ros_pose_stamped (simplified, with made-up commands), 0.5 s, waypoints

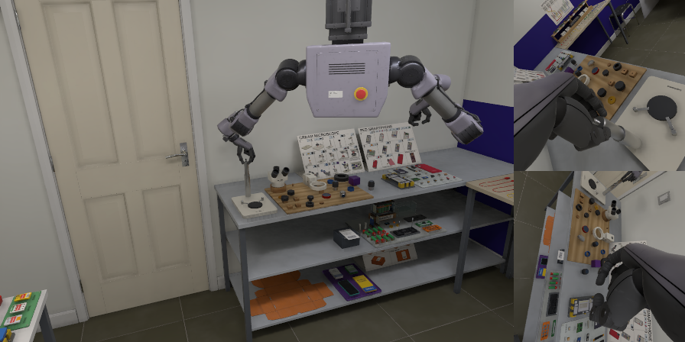R 458 -352 1213, 34 -25 -91, 11 97 -22, 4, tips 15 33 108, 22 60 109, 5 44 74, -11 40 66, -27 38 59. L 415 529 1010, 0 1 -100, -14 99 1, 17, tips 15 -31 124, 22 -61 125, 5 -64 125, -12 -43 56, -28 -40 51. Base. Camera -1480 -14 1639, 92 23 -33, 23 -97 -5
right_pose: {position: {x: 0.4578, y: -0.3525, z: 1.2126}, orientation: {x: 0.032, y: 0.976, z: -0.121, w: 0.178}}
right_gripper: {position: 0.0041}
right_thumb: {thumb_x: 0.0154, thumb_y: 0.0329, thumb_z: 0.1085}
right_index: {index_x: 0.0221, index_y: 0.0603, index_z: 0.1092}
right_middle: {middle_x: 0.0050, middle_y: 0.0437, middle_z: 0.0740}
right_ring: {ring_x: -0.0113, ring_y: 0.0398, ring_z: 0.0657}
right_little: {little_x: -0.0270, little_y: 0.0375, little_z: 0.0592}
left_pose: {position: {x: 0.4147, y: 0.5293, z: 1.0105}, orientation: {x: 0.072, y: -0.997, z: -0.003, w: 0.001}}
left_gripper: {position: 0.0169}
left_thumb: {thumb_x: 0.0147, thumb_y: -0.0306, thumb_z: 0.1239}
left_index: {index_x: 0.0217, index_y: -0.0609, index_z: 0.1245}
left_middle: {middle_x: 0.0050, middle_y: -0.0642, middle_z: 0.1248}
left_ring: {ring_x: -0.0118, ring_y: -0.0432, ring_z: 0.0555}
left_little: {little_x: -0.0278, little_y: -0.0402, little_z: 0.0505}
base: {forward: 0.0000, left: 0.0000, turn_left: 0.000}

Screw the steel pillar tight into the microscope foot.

right_pose: {position: {x: 0.4579, y: -0.3528, z: 1.2125}, orientation: {x: 0.032, y: 0.976, z: -0.121, w: 0.178}}
right_gripper: {position: 0.0042}
right_thumb: {thumb_x: 0.0151, thumb_y: 0.0323, thumb_z: 0.1085}
right_index: {index_x: 0.0223, index_y: 0.0608, index_z: 0.1091}
right_middle: {middle_x: 0.0050, middle_y: 0.0438, middle_z: 0.0737}
right_ring: {ring_x: -0.0115, ring_y: 0.0400, ring_z: 0.0652}
right_little: {little_x: -0.0270, little_y: 0.0377, little_z: 0.0585}
left_pose: {position: {x: 0.4156, y: 0.5275, z: 1.0096}, orientation: {x: 0.235, y: -0.972, z: -0.004, w: 0.002}}
left_gripper: {position: 0.0239}
left_thumb: {thumb_x: 0.0148, thumb_y: -0.0264, thumb_z: 0.1232}
left_index: {index_x: 0.0218, index_y: -0.0659, index_z: 0.1247}
left_middle: {middle_x: 0.0050, middle_y: -0.0693, middle_z: 0.1249}
left_ring: {ring_x: -0.0116, ring_y: -0.0428, ring_z: 0.0559}
left_little: {little_x: -0.0274, little_y: -0.0395, little_z: 0.0512}
base: {forward: 0.0001, left: 0.0000, turn_left: 0.000}
